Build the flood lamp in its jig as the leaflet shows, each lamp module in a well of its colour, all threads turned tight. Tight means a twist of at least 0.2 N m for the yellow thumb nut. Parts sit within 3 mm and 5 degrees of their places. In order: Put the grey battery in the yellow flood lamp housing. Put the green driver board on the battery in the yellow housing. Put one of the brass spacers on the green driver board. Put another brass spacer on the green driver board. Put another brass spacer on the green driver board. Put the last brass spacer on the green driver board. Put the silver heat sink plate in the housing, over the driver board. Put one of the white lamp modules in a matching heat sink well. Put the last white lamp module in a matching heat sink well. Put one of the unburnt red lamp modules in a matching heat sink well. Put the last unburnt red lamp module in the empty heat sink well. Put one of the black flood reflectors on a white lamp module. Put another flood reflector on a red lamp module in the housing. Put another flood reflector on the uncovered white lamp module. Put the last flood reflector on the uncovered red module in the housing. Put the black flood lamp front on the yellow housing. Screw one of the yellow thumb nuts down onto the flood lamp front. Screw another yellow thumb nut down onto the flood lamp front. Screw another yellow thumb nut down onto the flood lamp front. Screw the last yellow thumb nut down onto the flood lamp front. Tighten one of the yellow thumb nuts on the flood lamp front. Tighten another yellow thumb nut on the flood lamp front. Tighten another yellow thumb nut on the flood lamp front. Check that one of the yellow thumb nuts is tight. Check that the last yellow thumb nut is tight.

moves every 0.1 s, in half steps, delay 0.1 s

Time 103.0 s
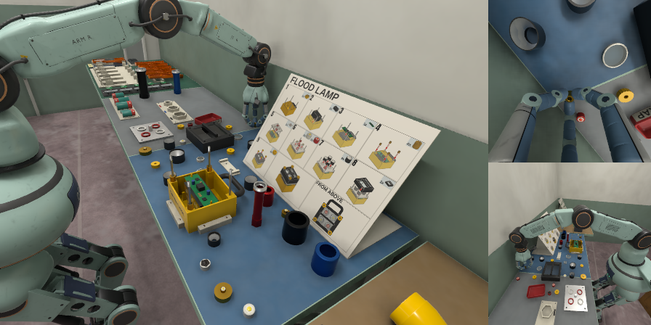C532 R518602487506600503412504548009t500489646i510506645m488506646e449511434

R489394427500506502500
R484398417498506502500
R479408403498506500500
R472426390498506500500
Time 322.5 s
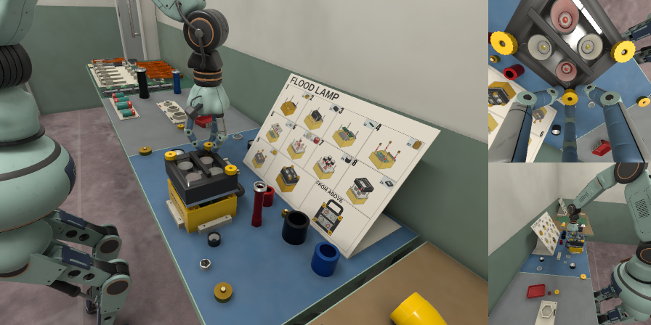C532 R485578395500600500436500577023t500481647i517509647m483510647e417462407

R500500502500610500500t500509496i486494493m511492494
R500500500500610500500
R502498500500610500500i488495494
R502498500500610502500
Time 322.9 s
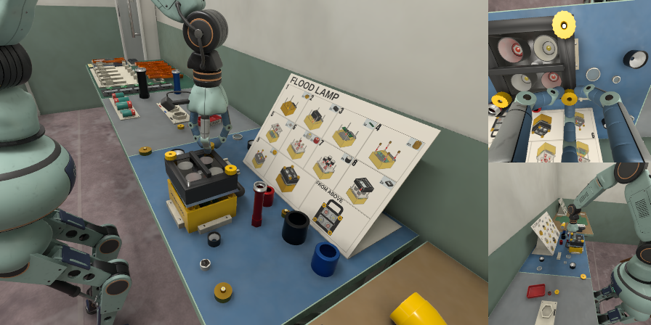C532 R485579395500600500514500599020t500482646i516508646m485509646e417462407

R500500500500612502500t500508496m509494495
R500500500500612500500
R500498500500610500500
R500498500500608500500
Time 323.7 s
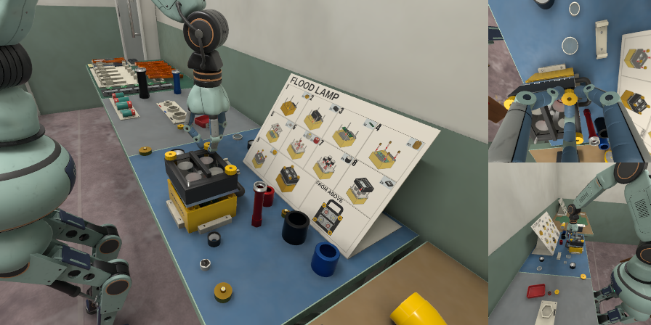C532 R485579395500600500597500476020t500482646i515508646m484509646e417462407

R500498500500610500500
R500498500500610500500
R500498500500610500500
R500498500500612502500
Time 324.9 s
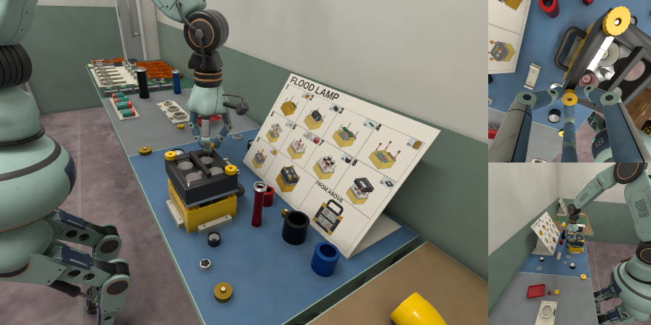C532 R485579395500600500408500461020t500482646i515508646m484509646e417463407

R500498500500564500500
R500498502500524500500
Rt500506497i490496495m508495496
Rt500507497i489495495m509494496
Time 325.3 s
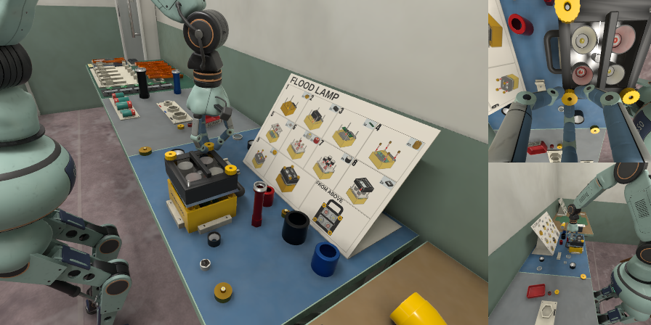C532 R485579395500600500400500500020t500482646i515508646m484508646e417463407

Rt500508496i489494494m510494495
hold
Rt500506498i491496496m507495497
R500498500500494500500t500502499i497499499m502498499
R500498500500482500500t500499500i501501500m499500500
R500498502500446500500t500497500i503502500m497502500
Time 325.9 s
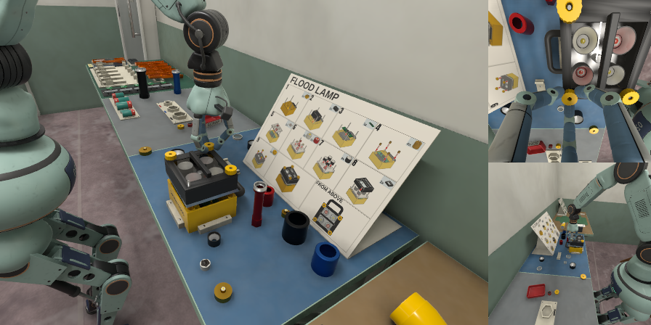C532 R485579395500600500400500496021t500482646i516509647m483509646e417463407

R500498502500408500500t500497500
R500498500500392500500
R500500500500390500500t500499500
R500500500502390500500i502501500
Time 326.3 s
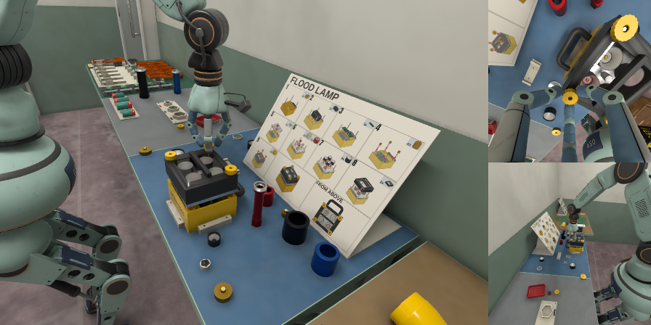C532 R485578395500600500424500435027t500479646i518511646m481511646e417462407

R498500500502390500500t500499500
R500500498500390500500
R500500500500390500500t500499501m499501500
R500502500500390500500t500499501
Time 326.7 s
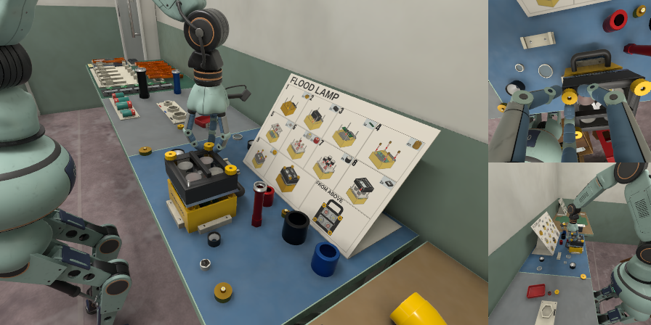C532 R485578395500600500498500400029t500478646i520512647m481511646e417462407

R500502500502390500500
R500500500502390500500
R500500500500390498500
R500500500500390498500
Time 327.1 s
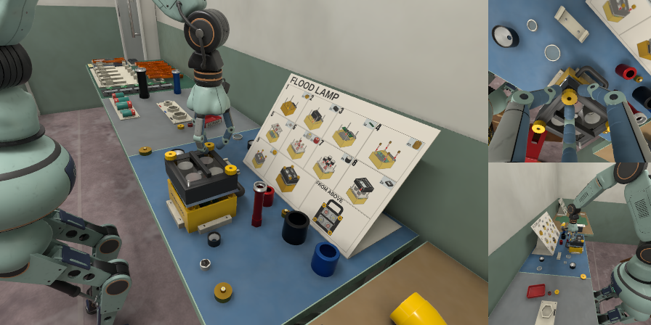C532 R485578395500600500573500431030t500477647i520512647m480512646e417463407

R500500500500390500500
R500500500500390500500
R500500500500390500500
R500500500500390500500
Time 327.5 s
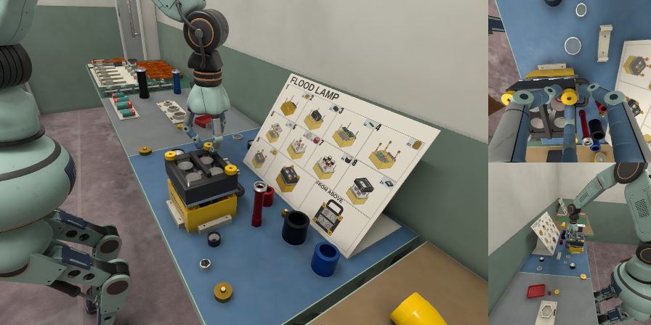C532 R485578396500600500600500508030t500477647i520512647m480512646e417462407

R500500500500392500500
R500500500500390500500
R500500500500390500500
R500500500500388500500
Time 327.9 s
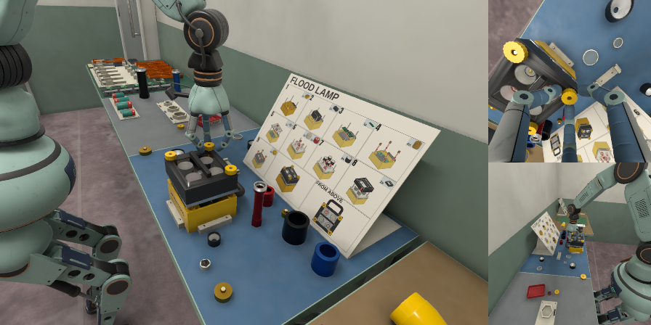C532 R485578395500600500561500579030t500477647i520512647m480512646e417462407

R500500500500390500500
R500500500500390500500
R500500500502390500500
R500500500502390500500
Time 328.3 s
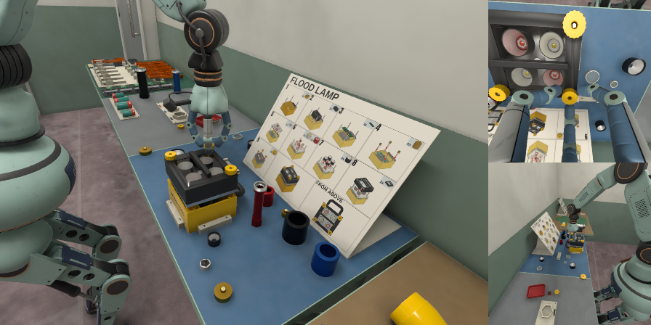C532 R485578395500600500483500598030t500477647i520512647m480512646e417463407

R500500500500388498500
R500500500500390498500
R500500500500398500500
R500500500500438500500
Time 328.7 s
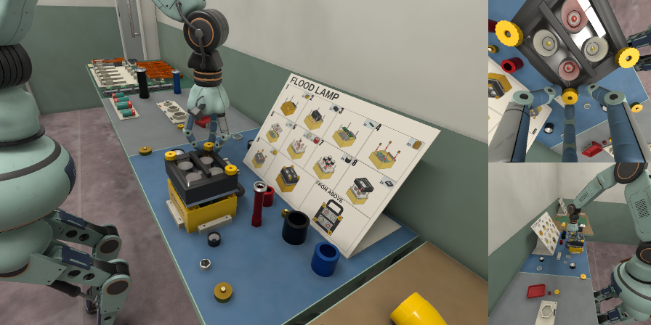C532 R485578396500600500415500553030t500477647i520512647m480512646e417462407

R500500500500478500500
hold
hold
R500500500500506500500t500505500i496497500m504498500
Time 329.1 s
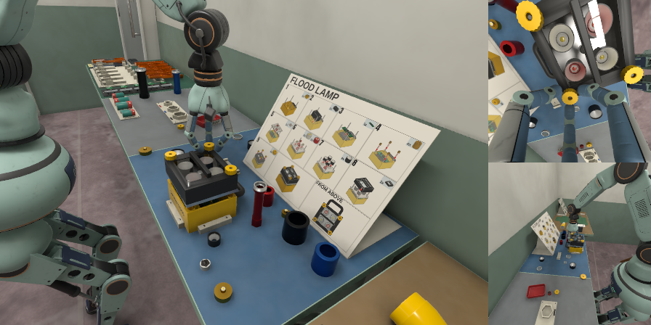C532 R485578395500600500407500537030t500477647i520512647m480512646e417463407

R500500500500520500500
R500500500500556500500t500506500
R498500500500590500500i496498500m504498500
R498500500500606500500t500503498i496499498m503498498
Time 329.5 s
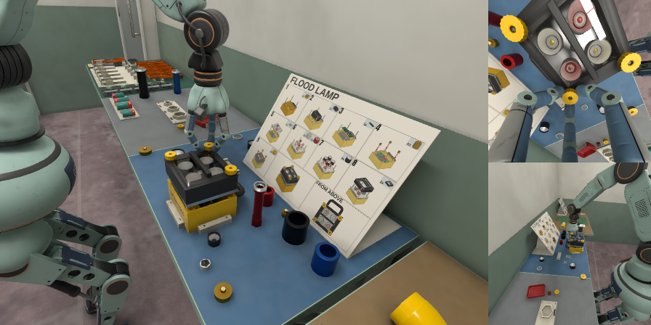C532 R485578395500600500422500562023t500482647i518509647m483510646e417463407

R500500500500610500500t500507496i491497495m507496496
R500500500500610502500t500511495i487494493m511493494
R500500500500610502500
R500498500500612500500m510494495
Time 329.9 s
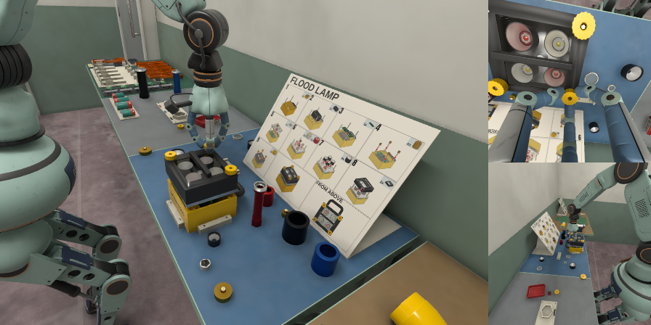C532 R485579395500600500493500600020t500483646i516509646m484509646e417462407

R500498502500610500500t500509496
R500498502500610500500
R500498502500610502500
R500498500500610502500
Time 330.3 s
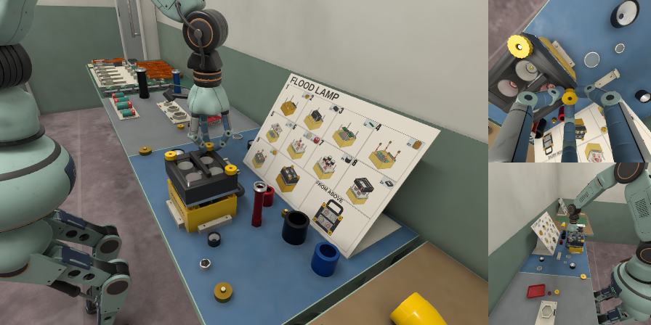C532 R485579395500600500569500572020t500483646i516509646m484509646e417462407

R500498500500612500500
R500498500500610500500
R500498500500610500500
R500498500500610500500
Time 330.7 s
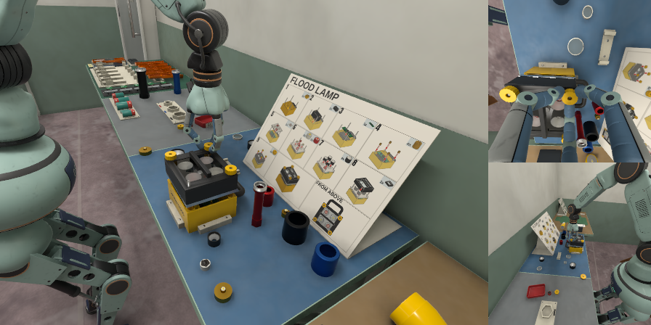C532 R485579395500600500600500497020t500483646i516509646m484509646e417462407

R500498500500610500500
R502498500500610502500
R502498500500610502500
R500498500500610500500
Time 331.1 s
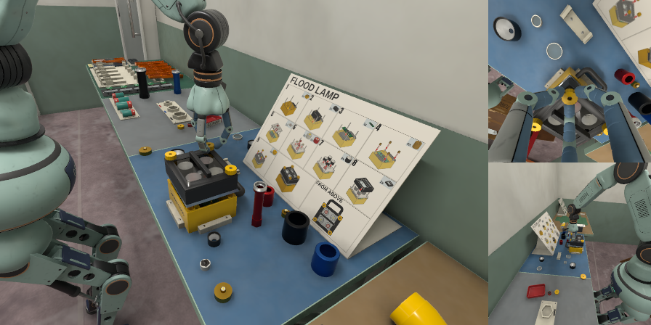C532 R485579395499600500565501424020t500483647i515509646m484509646e417463407

R500498500498610500500
R500498500498610500500
R500498500500612500500
R500498500500610500500
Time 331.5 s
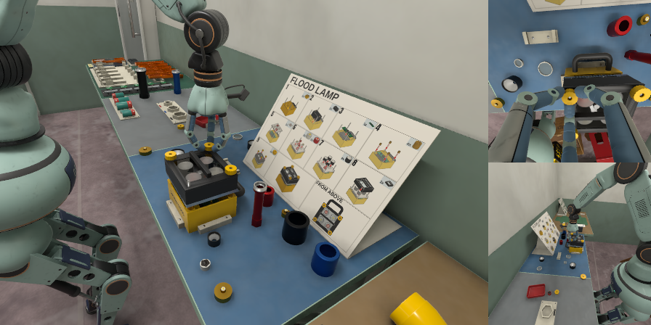C532 R485579396500600500487500401020t500483646i516509646m484509646e417463407

R500498500500610500500
R500498500500610500500
R500498500500612500500
R500498500500612500500
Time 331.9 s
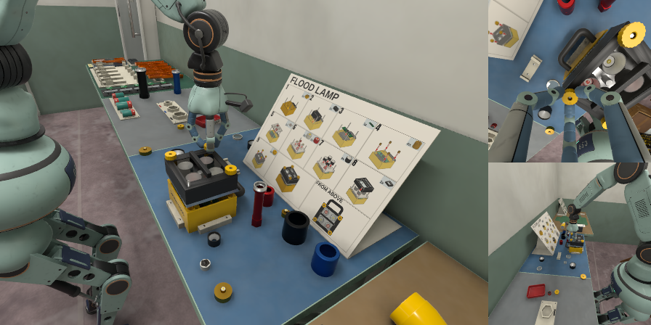C532 R485579395500600500418500443020t500483646i516509646m484509646e417462407

R500498500500602502500
R500498500500562502500
R500498500498522500500
Rt500508496i491495496m508495496
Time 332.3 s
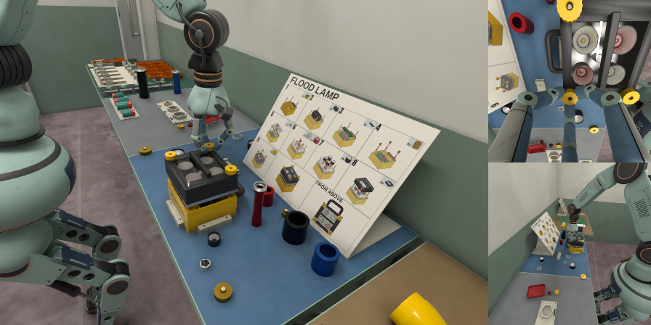C532 R485579395500600500400500499020t500483646i516509646m484509646e417463407

R498498500500500500500t500506497i493496497m507496497
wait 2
R500498500t500507497
hold
R500498500500496500500t500504498i496498498m503498498
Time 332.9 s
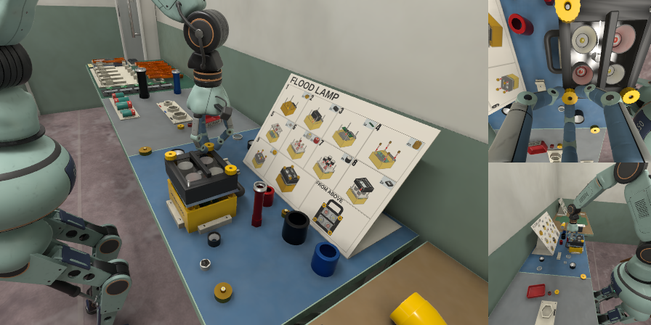C532 R485579395500600500400500500020t500482646i516509646m484509646e417462407

R500498500500492500500t500499500i500499500m500499500
R500498500500466500500t500498500i502501500m498501500
R500498500500426500500t500496500i503502500m497502500
R500498500500400500500
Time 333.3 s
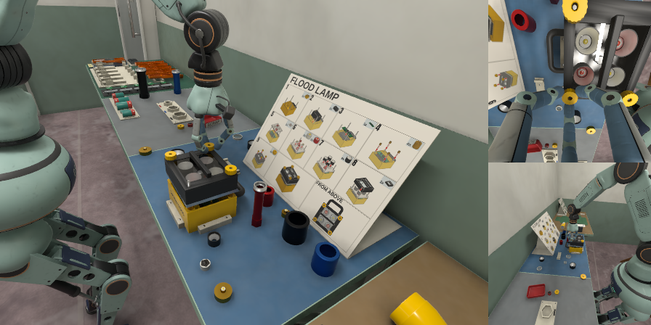C532 R485578395500600500401500488023t500481647i517509647m483509646e417463407

R500500500500390500500i502501500
R498500500502390500500
R498500500502388500500t500499500
R500500500500390498500
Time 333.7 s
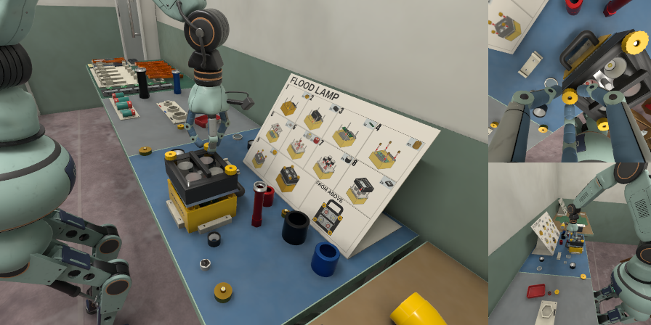C532 R485578395500600500439500421029t500478646i519511647m481511646e417462407

R500500500500390498500
R500500500500390500500
R500500500500390500500
R500500500500390500500
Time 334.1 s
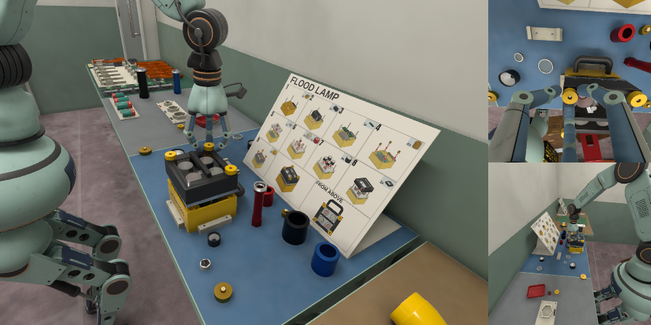C532 R485578395500600500518500402029t500477646i519511647m480511646e417462407

R500500500500388500500
R502500500500390500500
R502500500502390500500
R500500500502390500500
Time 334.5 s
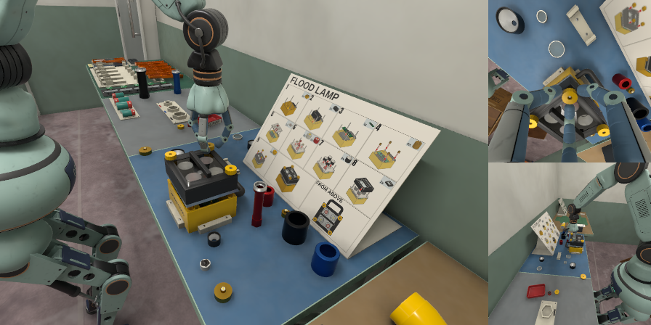C532 R485578395500600500585500448029t500477646i520511647m480511646e417462407

R498500500500390500500
R500500500500388500500
R500500500500388500500
R500500500500390500500
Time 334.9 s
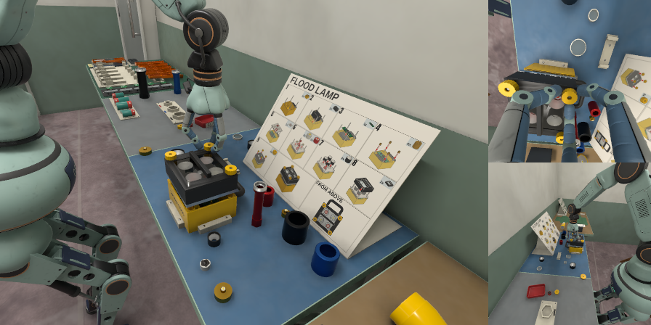C532 R485578396500600500596500528029t500477646i520511647m480511646e417462407

R500500500500390498500
R500500500500390498500
R500500500500388500500
R500500500500390500500
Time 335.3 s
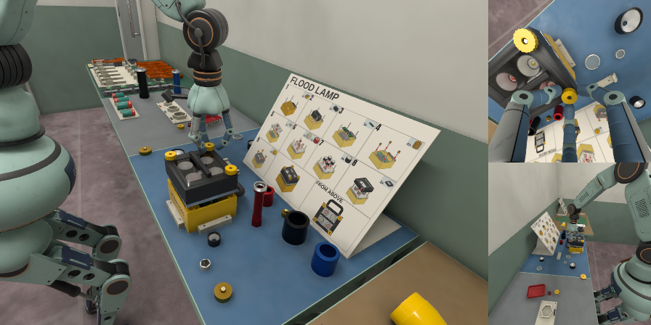C532 R485578395500600500544500590029t500477646i520511647m480511646e417462407

R500500500500392500500
R500500500500390500500
R500500500500390500500
R500500500500390500500
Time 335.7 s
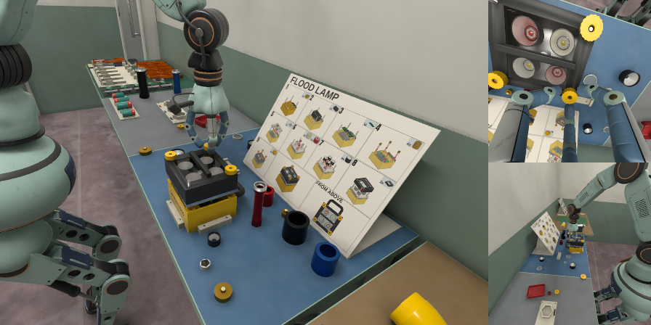C532 R485578395500600500462500593029t500477646i520511647m480511646e417462407

R500500500500390498500
R500500500500414498500
R500500500500458500500
hold
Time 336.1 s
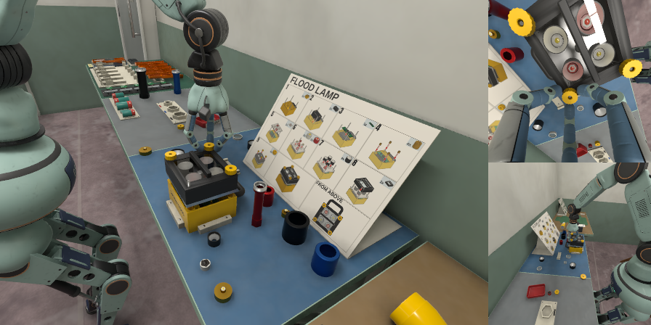C532 R485578395500600500409500541029t500477646i520511647m480511646e417462407

hold
R498500500500508500500t500505500i496498500m503498500
R498502500500518500500
R500502500500552500500t500505500i496498500m503498500
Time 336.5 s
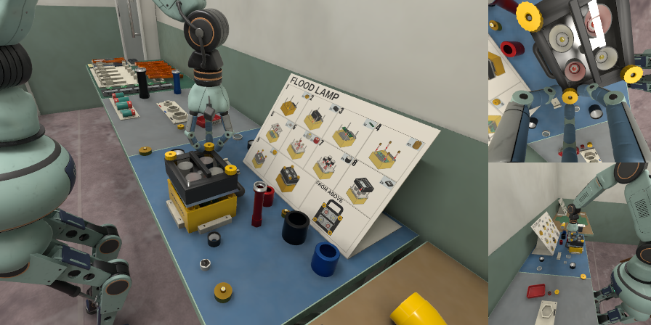C532 R485578395500600500408500538028t500478647i519511647m481511646e417462407

R500502500500586500500t500499500i496498500m504498500
R500500500500602500500t500502499i497499499m502499500
R500500500500604500500t500506497i492496496m506497497
R500500500500606500500t500511495i488495493m510494494
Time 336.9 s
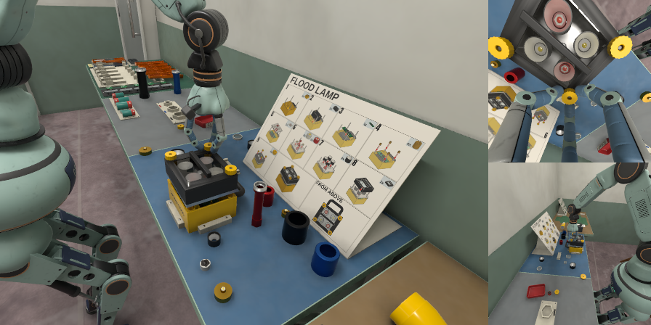C532 R485578395500600500441500581023t500480647i517508647m484510647e417462407

R500500500500604500500i487495493m511493493
R502500500500604500500i488495494m510493494
R502498500500604502500
R500498500500604502500
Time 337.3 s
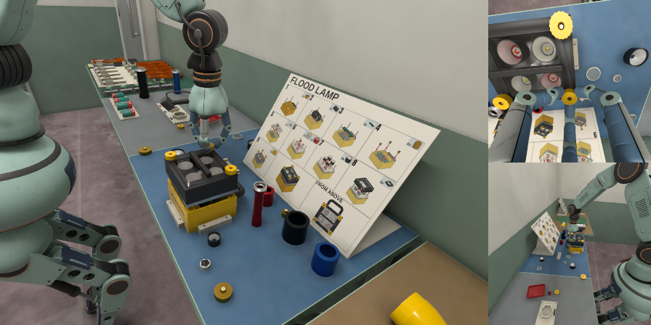C532 R485579395500600500517500599020t500482646i515508646m484509646e417462407

R500500500500606500500
R500498500500604500500
R500498500500604500500
R500498500500604500500
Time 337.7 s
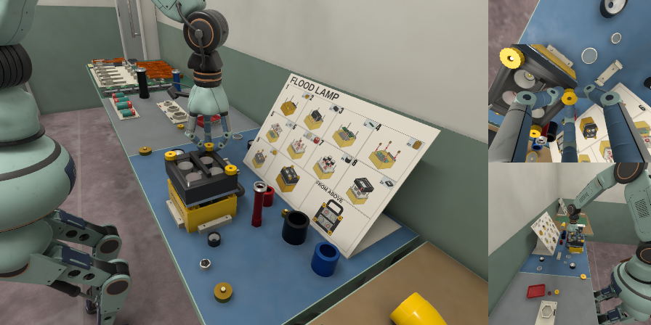C532 R485579395500600500582500558020t500482646i515508646m484509646e417462407

R500498500500604500500
R500498500500606500500
R500498500500606500500
R500498500500604500500
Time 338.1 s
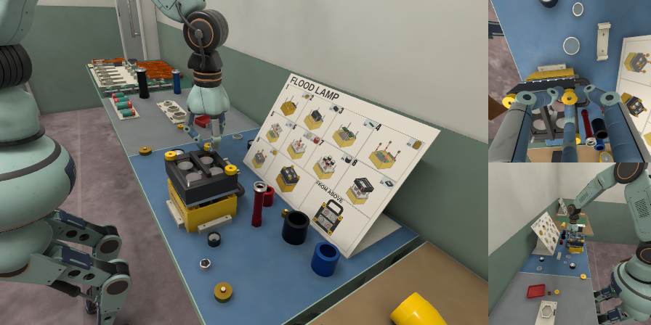C532 R485579396500600500598500482020t500482646i515508646m484509646e417462407

R500498500500596502500i488495495m510492495
R500498500500560500500
R500498500500522500500
Rt500506498i493497497m507495497
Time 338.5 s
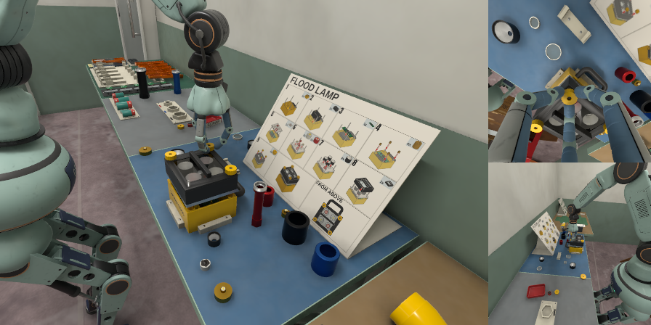C532 R485579396500600500568500426020t500482646i515509646m484509646e417463407

Rm507495496
hold
Rm508495496
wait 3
R498498500
hold
Ri493495496
hold
